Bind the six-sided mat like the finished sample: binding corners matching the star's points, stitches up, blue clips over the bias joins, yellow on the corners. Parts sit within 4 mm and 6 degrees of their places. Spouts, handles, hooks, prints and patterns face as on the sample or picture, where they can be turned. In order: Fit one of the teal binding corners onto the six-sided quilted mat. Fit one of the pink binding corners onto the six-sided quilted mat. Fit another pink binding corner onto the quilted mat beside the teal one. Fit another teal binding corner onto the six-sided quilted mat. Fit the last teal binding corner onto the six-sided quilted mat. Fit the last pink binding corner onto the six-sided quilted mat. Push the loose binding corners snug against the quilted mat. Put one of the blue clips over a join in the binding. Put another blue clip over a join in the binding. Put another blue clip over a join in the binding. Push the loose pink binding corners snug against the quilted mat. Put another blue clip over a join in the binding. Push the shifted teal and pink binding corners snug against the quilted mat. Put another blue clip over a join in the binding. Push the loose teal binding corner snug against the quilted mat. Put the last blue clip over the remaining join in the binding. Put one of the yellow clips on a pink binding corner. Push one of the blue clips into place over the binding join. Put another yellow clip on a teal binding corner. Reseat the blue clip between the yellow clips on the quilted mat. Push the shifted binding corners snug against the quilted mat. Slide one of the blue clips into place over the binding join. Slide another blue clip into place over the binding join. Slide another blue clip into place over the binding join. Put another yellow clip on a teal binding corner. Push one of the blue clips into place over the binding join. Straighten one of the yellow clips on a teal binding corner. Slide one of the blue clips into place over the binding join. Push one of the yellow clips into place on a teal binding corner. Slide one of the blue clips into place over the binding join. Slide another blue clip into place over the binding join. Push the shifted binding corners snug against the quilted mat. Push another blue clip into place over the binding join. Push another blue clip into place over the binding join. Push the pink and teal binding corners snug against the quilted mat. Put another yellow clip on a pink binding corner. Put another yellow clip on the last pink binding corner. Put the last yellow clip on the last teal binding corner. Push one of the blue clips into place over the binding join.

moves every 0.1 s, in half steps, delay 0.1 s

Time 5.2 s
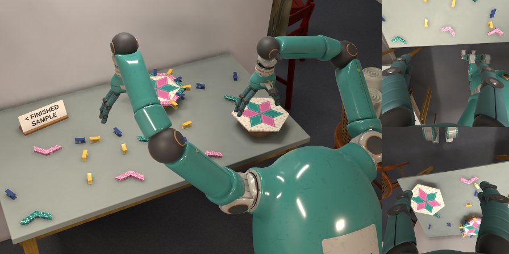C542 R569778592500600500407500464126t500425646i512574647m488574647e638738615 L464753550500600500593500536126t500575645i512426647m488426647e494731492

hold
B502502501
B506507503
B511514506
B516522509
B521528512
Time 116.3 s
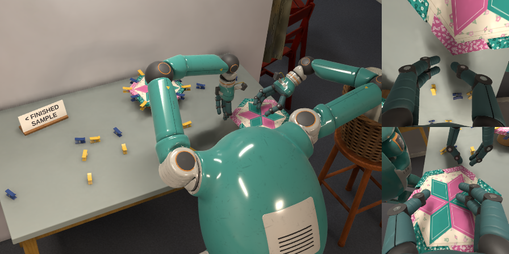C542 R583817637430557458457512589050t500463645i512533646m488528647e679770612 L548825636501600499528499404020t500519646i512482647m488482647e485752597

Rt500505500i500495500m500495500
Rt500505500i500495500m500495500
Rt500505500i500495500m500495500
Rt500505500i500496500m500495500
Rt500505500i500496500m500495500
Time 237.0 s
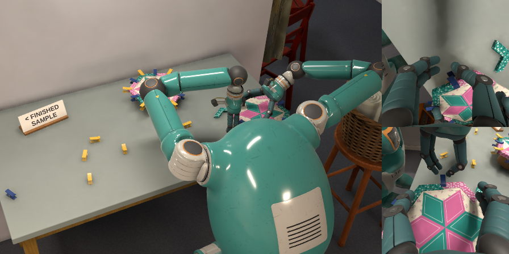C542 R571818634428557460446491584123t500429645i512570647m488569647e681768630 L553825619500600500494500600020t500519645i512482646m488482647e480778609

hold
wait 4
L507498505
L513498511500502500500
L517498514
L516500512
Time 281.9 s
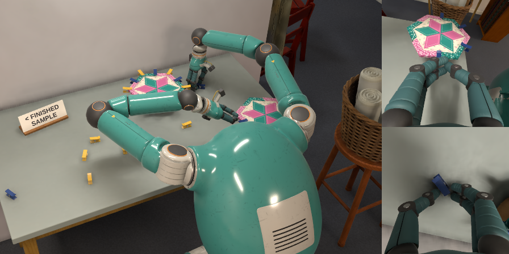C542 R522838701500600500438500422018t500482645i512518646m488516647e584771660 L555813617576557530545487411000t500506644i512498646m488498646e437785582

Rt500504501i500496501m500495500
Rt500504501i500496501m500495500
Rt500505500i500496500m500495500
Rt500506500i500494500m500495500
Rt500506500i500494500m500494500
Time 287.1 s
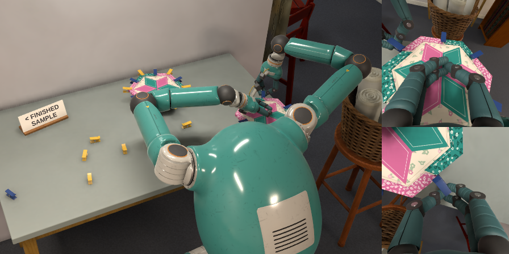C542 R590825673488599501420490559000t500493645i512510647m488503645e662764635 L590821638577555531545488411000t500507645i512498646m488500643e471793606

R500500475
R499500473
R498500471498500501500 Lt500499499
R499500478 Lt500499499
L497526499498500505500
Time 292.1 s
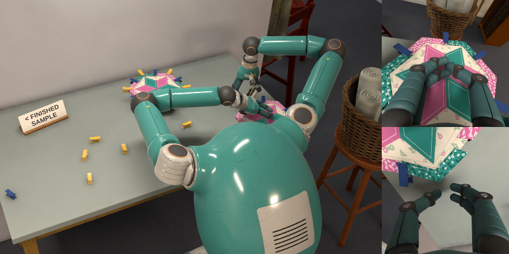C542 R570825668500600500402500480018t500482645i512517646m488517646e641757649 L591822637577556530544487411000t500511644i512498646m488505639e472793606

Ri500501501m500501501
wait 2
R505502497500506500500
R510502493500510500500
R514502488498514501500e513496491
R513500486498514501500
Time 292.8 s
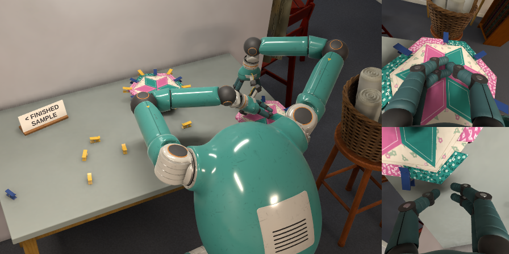C542 R571825666500600500401500486020t500481645i512518647m488518647e643757647 L591822637577556530544487411000t500511644i512498646m488505639e472793606

R510500485
R509502486500498500500
R506502490500494500500
R502502492499492498500
R502502495499492498500
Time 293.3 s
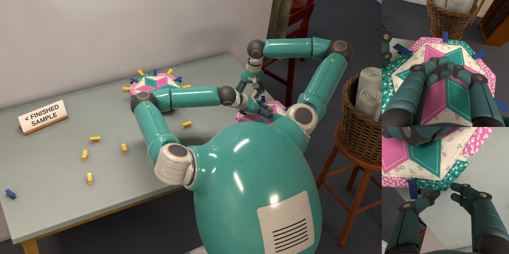C542 R573825663500600500401500487020t500481645i512518647m488518647e646757646 L591822637577556530544487411000t500511644i512498646m488505639e472793606

R500500496498492501500
R500500496498492501500
R500502496500494500500
R501502497500496500500 Lm500486507
L496520505
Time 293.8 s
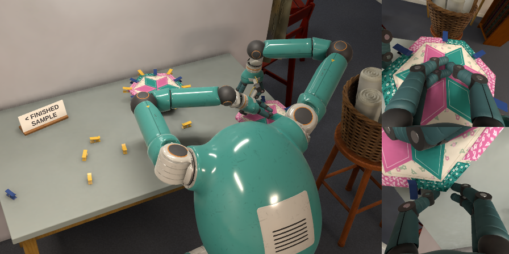C542 R573825662500600500402500480020t500481645i512518647m488518647e646757646 L591822637577556530544487411000t500511644i512498646m488505639e472793606

R497502504 L496498505
R495502507 L496474505
R495500507t500500501 L496472505e496474500
Lt500490495i500507496m500504498
Rt500501500 Lt500479488i500515491m500515492
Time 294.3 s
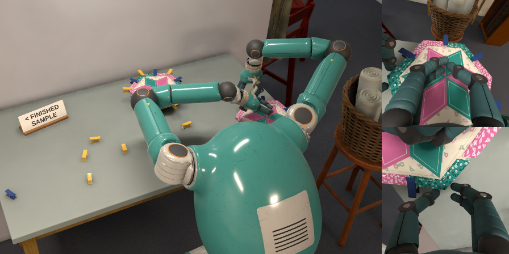C542 R572825663500600500402500480020t500481646i512518647m488518647e645757646 L590818637576558530544487411000t500510644i512499646m488493645e472789607

Lt500504501i500497501m500497501
Rt500500499 Lt500506503m500495503
Rt500496500i500503500m500504500 Lt500514504i500486502m500485504
R497496506t500487500i500512500m500512500 L492496498t500518502i500480501m500481502
R494490510t500480500i500520500m500520500 L480494493499500503500m500484501
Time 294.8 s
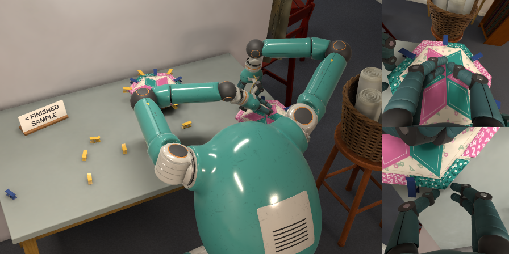C542 R572825664500600500402500480026t500477646i512521647m488521647e645757647 L590818637576558530544487411012t500517646i512490646m488486646e471789606

R492472507500496500500t500475500i500526500m500526500 L455494484501502506500t500508500m500490500
R492460498500490500500t500473500i500528500m500528500 L429496475500504509500m500497500
R483468486500476500500t500473500i500529500m500529500e488482499 L406498465499504512500t500499500e420472457
R473484476502460499500t500471499i500528499m500526500 L391496459500504513500e410468444
R466496466502444499500t500480500i500521499m500521499 L384496458499506514500m500501500e406468431
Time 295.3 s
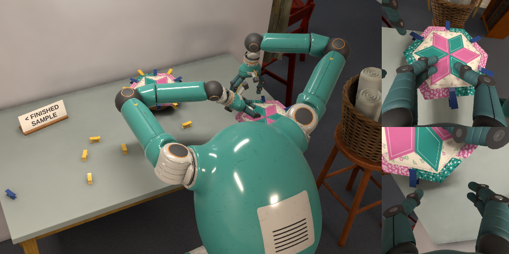C542 R568818662500600500407500463105t500439646i512561648m488560648e642754647 L569817630572564529543492410030t500525646i512479647m488477647e454783597

R461504462500436500500i500513499m500514499 L384498458499506514500t500499500
R459508463500434500500t500495500 L384498458500506516500
R464512467500440500500t500496499i500502500 L383502456500506516500t500499500
R473520476500458500500t500498499 L384500458500506516500t500499500m500501500
R484530484500474500500t500499500 L382502459499506514500
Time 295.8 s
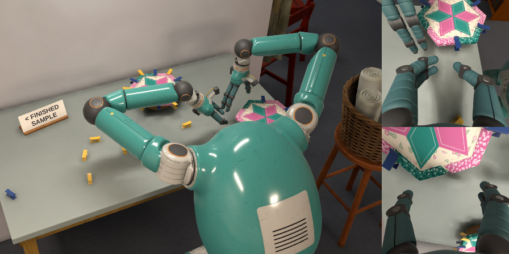C542 R559821653500600501439501421126t500425645i512574647m488575646e633753651 L537817619563573526539498408029t500524646i512478647m488478647e432778574

R499530489500488500500e493506504 L385502460499508514500e447482390
R510526493 L385502460497508515500
R509514495 L384500458498506517500
L384502458500506516500
L384504454499508514500
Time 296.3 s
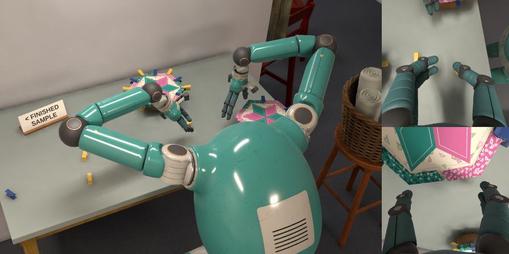C542 R559826651500600501443501418126t500425646i512574647m488574646e633754651 L506818608554581522534503406028t500523646i512478647m488478646e421774542

L388504449499508514500
L390502448497506515500
L390504448497506515500
L389506446499508514500
L388506445499508514500
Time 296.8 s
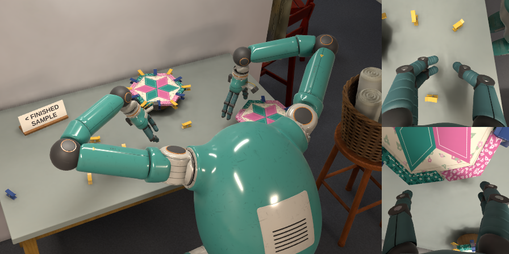C542 R559826651500600501443501418126t500425646i512574647m488574646e633754651 L479819595545587518528505404028t500523646i512478647m488478646e422769519

L389506446497508515500
L390506448497508515500
L387506447497508515500e525486450
L389508446497508515500
L390508448497508515500
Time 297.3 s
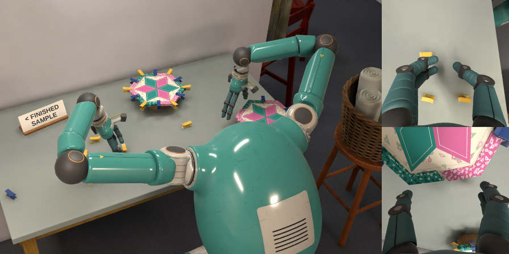C542 R559826651500600501443501418126t500425646i512574647m488574646e633754651 L446821580534593513520507402028t500523646i512478647m488478646e431761497

L390508448497508515500
L388508449497508515500
L388508449497508515500
L388510449495508516500
L387510450495508516500
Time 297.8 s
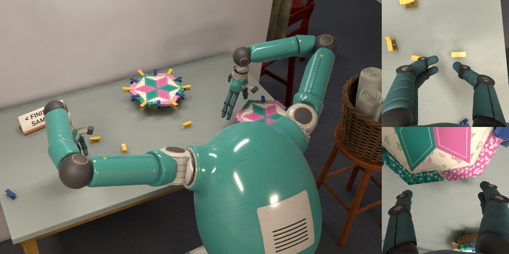C542 R559826651500600501443501418126t500425646i512574647m488574646e633754651 L415823566522597509512506401028t500523646i512478647m488478646e434759493

L387510450494508515500e492510507
L387510450496508514500
L390512453497508515500
L389514451495508516500
L387512452494508515500
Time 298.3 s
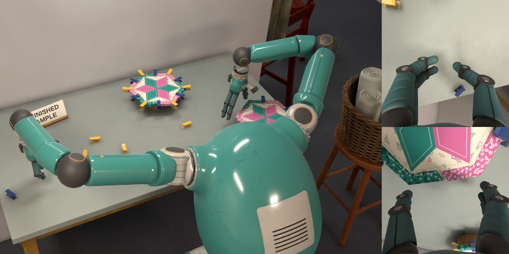C542 R559826651500600501443501418126t500425646i512574647m488574646e633754651 L388826554511599504505504400028t500523646i512478647m488478646e432761496

L391514454494508515500
L406514460496506514500
L424512468497506511500
L451512481498504508500
L475512491
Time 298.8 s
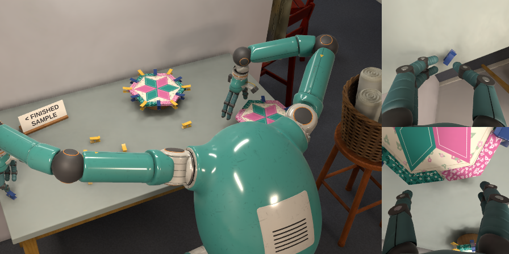C542 R559826651500600501443501418126t500425646i512574647m488574646e633754651 L362829543501600500498500400028t500523646i512478647m488478646e426766505

L489508497
hold
hold
hold
hold
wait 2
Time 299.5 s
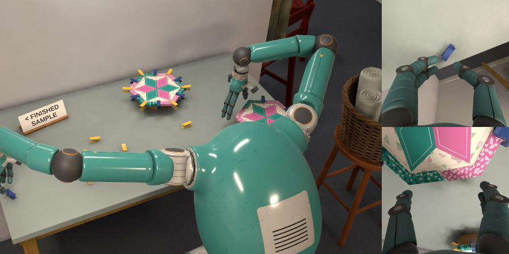C542 R559826651500600501443501418126t500425646i512574647m488574646e633754651 L361831543500600500498500400028t500523646i512478647m488478646e426767506

R499500498
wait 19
Rt500499499i500502499m500501499
Rt500491495i500509496m500509496
Rt500482488i500519489m500519489
Rt500476482i500524484m500524484
Rt500481484i500521485m500521485
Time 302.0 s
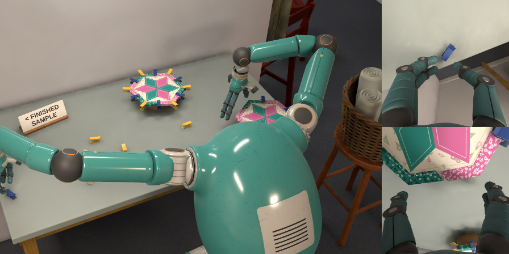C542 R559826651500600501443501418126t500414639i512585641m488586641e633754651 L361831543500600500498500400028t500523646i512478647m488478646e426767506

Rm500513490
Rt500495495
hold
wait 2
R510500497t500506505i500493504m500493504
R517498493498500501500t500512510i500487508m500487508
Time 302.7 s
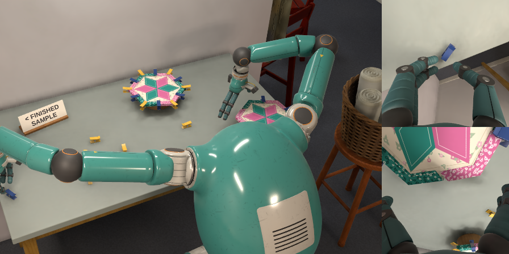C542 R559826651500600501443501418126t500398626i512602629m488602629e634754651 L361831543500600500498500400028t500523646i512478647m488478646e426767506

R524498489t500512510i500487508m500487508
R525498487499500503500t500502501i500498501m500498501
R523498488t500510506i500491505m500491505
R518498490498500501500t500500501i500499501m500499501
R509500495t500509506i500491505m500491505
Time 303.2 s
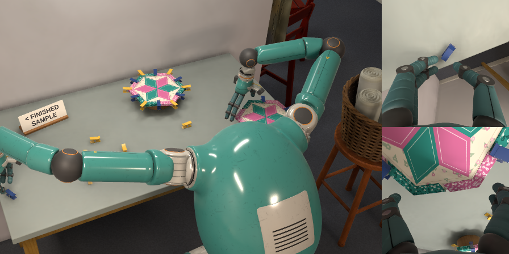C542 R565825648499600500443499418126t500408634i512590636m488590636e640756649 L361830543500600500498500400028t500523646i512478647m488478646e426767506

Rt500498499i500501500m500501500
Rt500504502i500496502m500496502
Rt500498499i500503499m500503499
Ri500502499m500502499
Rt500499500i500499501m500499501
Rt500509506i500489507m500489507
Rt500510507i500488508m500488508
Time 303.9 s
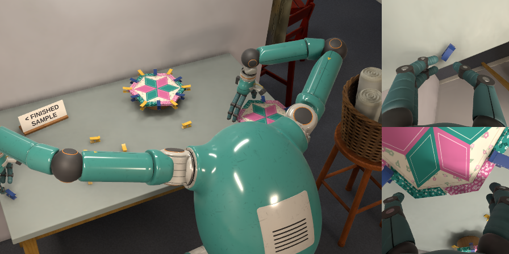C542 R566825648499600499443499418126t500413638i512585640m488585640e641756648 L361831543500600500498500400028t500523646i512478647m488478646e426767506

Rt500511507i500488507m500488507
Rt500510504i500489503m500489503
Rt500509502i500493501m500493501
Rt500504500i500495500m500495500
Rt500496499i500499501m500500501
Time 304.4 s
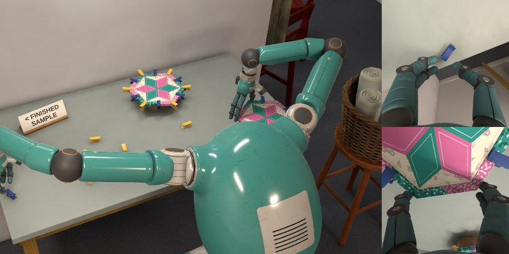C542 R566825648499600499443499418126t500427645i512571646m488570647e641756648 L361831543500600500498500400028t500523646i512478647m488478646e426767506

Rt500498500i500496503m500498502
Rt500504502i500493503m500495503
Rt500512505i500488502m500488502
Ri500489501
Rm500493500
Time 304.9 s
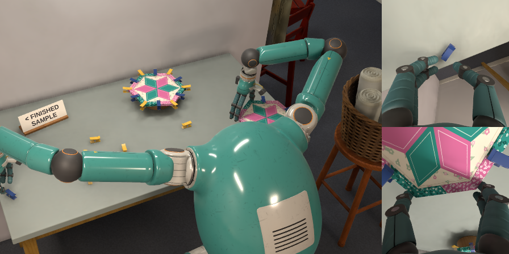C542 R566825648499600499443499418115t500430647i512565648m488560649e641756648 L361831543500600500498500400028t500523646i512478647m488478646e426767506

Ri500493501
Ri500493501m500499499
hold
Rt500504501
Rt500497497i500506499m500512498
Rt500497496
Rt500497496i500507498m500510498
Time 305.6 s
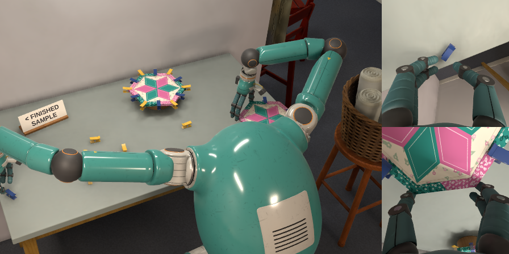C542 R566825648499600500443499418114t500431648i512564648m488559648e641756648 L361831543500600500498500400028t500523646i512478647m488478646e426767506

Rt500499498i500503499
Rt500501501i500500499
Ri500499500
hold
hold
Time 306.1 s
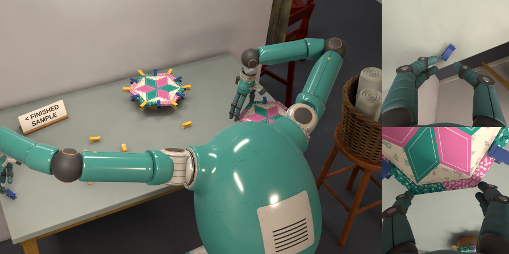C542 R566825648499600499443499418122t500430645i512569646m488569647e641756648 L361831543500600500498500400028t500523646i512478647m488478646e426767506

hold
hold
hold
hold
hold
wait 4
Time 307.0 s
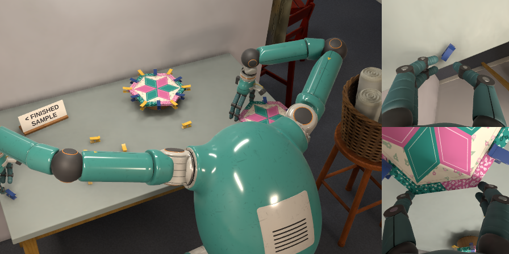C542 R566825648499600499443499418122t500430646i512569646m488569646e641756648 L361831543500600500498500400028t500523646i512478647m488478646e426767506

hold
hold
hold
hold
hold
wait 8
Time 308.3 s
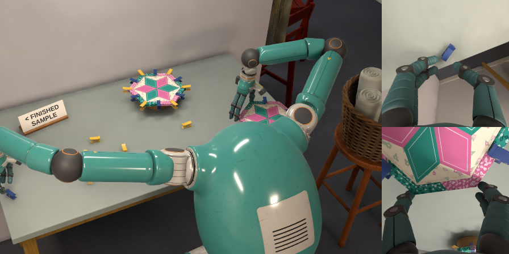C542 R566825648499600499443499418122t500430646i512569646m488569646e641756648 L361831543500600500498500400028t500523646i512478647m488478646e426767506

hold
hold
hold
hold
hold
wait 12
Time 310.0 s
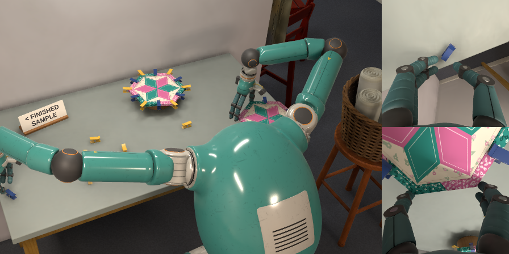C542 R566825648499600499443499418122t500430646i512569646m488569646e641756648 L361831543500600500498500400028t500523646i512478647m488478646e426767506

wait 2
Rt500499500m500501500
Rt500497500i500502501m500503500
Rt500496500i500504500m500504500
Rt500496500m500504500
Ri500502500
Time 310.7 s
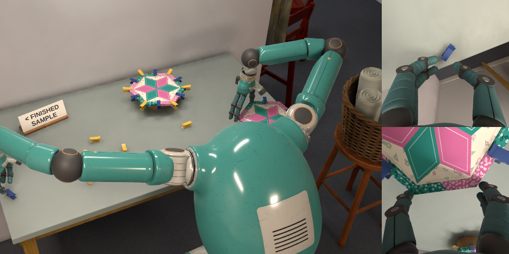C542 R566825648499600499443499418126t500426646i512573646m488573646e641756648 L361831543500600500498500400028t500523646i512478647m488478646e426767506

hold
hold
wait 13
R490494507t500505500i500495500m500494500 L500508500
R478488514 L500520500498498501500
R470486516i500495500m500495500 L500534500
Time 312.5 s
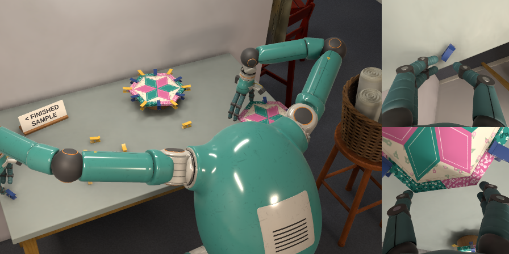C542 R564824649499600499443499418124t500429646i512570647m488569647e639755649 L361832542500600500499500400028t500523646i512478647m488478646e426767506

R471486513t500503500i500495500m500495500 L501538502
R482492510t500503500i500495500m500495500 L500532500
Rt500503500i500495500m500495500 L500520500
R500500500t500503500i500496500m500495500 L500508500
Rt500503500i500496500m500495500
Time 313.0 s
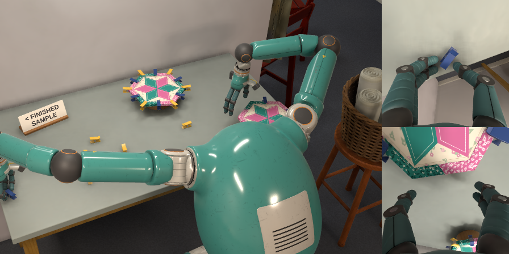C542 R560822651499600499443499418113t500433646i512563647m488563647e635754651 L361839543500600499499499400028t500523646i512478647m488478646e425768507

Rt500503500i500496500m500495500
Rt500503500i500496500m500495500 L500500500
Rt500504500i500496500m500495500
Rt500504500i500495500m500495500
Rt500504499i500495500m500495500
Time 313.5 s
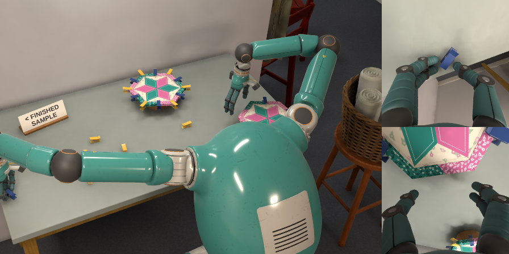C542 R560822651499600499443499418102t500438646i512558647m488556647e635754651 L361839543500600499499499400028t500523646i512478646m488478646e425768507

Rt500504499i500495500m500495500 Lt500495500i500505500m500505500
Rt500504500i500495500m500495500 L500500500500498500500
Rt500504500i500495500m500495500 Lt500495500
Rt500504500i500495500m500495500 L500502500t500495500i500505500m500505500
Rt500504500i500495500m500495500 Lt500495500i500505500m500505500
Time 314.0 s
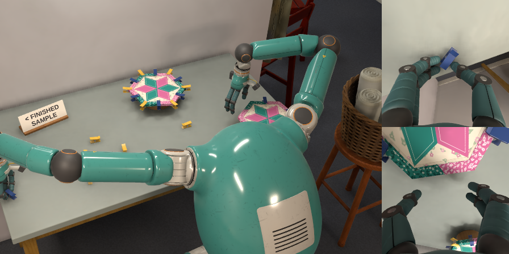C542 R560822651499600499443499418087t500445646i512550647m488548647e635754651 L361839543500600499500499400018t500518646i512483646m488483647e425768507

Rt500504500i500495500m500495500 Lt500495500i500505500m500505500
Rt500505500i500495500m500495500 Lt500495500i500505500m500505500
Rt500505500i500495500m500495500 Lt500495500i500505500m500505500
Rt500505500i500495500m500495500 Lt500495500i500505500m500505500
Rt500504500i500495500m500495500 Lt500495500i500505500m500505500
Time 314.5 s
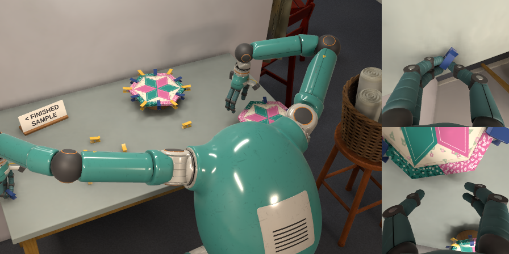C542 R560822651499600499443499418075t500450645i512544647m488542647e635754651 L361839542500600499500499400005t500512646i512490647m488490647e425768507

Rt500504500i500495500m500495500 Lt500494500i500505500m500505500
Rt500504500i500495500m500495500 Lt500498499i500502499m500501499
Rt500504500i500495500m500495500 Lt500495497i500504497m500502498
Rt500505500i500495500m500495500 Li500505497
Rt500505500i500495500m500495500 Lt500493497i500506498m500503499
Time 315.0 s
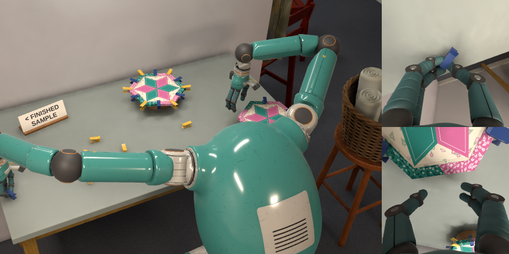C542 R560822651499600499443499418062t500457645i512536647m488535647e635754651 L361839543500600499500499400000t500509645i512491646m488495645e425768507

Rt500505500i500495500m500495500 Lt500495498
Rt500505500i500495500m500495500
Rt500505500i500495500m500495500
R500498500t500505500i500495500m500495500 L500500500
R500484500t500505500i500495500m500495500 L500490500
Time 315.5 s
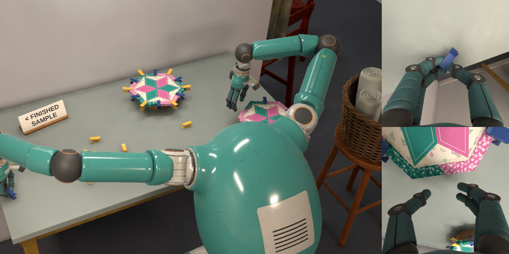C542 R560822651499600499443499418048t500464646i512530647m488528647e635754651 L361839543500600499500499400000t500508645i512491647m488497645e425768507

R500468500t500505500i500495500m500495500e502484492 L500474500
R500460500t500505500i500495500m500495500 L500446500i500507497
R500462500t500505500i500495500m500495500 L500424500
R500478500t500505500i500495500m500495500 L500414500
Rt500505500i500495500m500495500 L500418500
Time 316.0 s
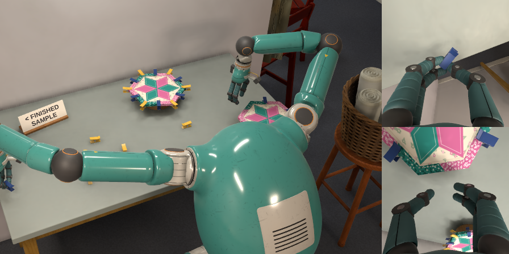C542 R560814651499600500443499418034t500471646i512523647m488521647e636751649 L361824543500600500500500400000t500508645i512491647m488497645e426766506

Rt500505500i500495500m500495500 L500438500
R500500500t500505500i500495500m500495500 L500462500
Rt500505500i500495500m500495500 L500484500
Rt500505500i500495500m500495500
Rt500505500i500495500m500495500
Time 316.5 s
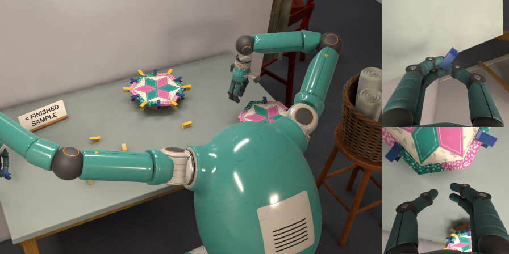C542 R560814651499600499443499418019t500478646i512516647m488514647e636751649 L361815543500600499500499400000t500508645i512491647m488497645e426765507

Rt500505500i500495500m500495500
Rt500505500i500495500m500495500 L500500500
Rt500505500i500495500m500495500
Rt500505500i500495500m500495500 B498496500
Rt500505500i500494500m500495500 B495489500
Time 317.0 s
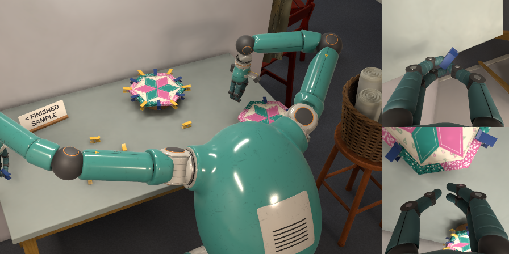C542 R560814651499600499443499418005t500486646i512509647m488507647e636751649 L361815543500600499500499400000t500508645i512491647m488497645e426765507

Rt500505500m500497500 B492481501
Rt500505500 B489474501
Rt500505500 B487470501
Rt500503500 B487468500
Rt500506497i500495497m500495497 B488470500
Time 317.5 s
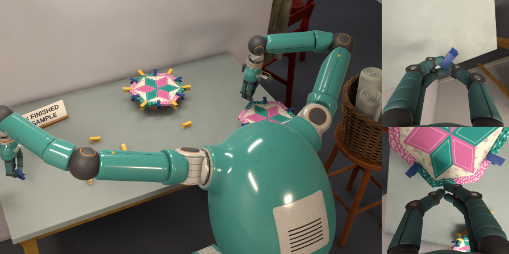C542 R575814652499600500443499418000t500492646i512504647m488504647e651751650 L376814543500600499500499400000t500508645i512491647m488497645e441765507

Rt500514492i500488494m500488494 B489473501
Rt500523486i500481490m500481490 Lt500497499i500508497 B491479501
Rt500518489i500485492m500485492 B494486500
Rt500511495i500491496m500491496
Rt500504498i500497499m500497499
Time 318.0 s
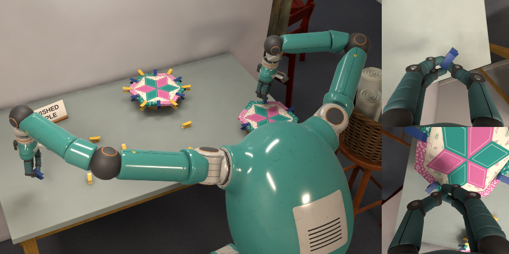C542 R586814653498600499444499417000t500497643i512500645m488500645e661751651 L387814544500600499500499400000t500509645i512492647m488497645e452765508

Rt500497501i500502501m500502501
hold
hold
hold
hold
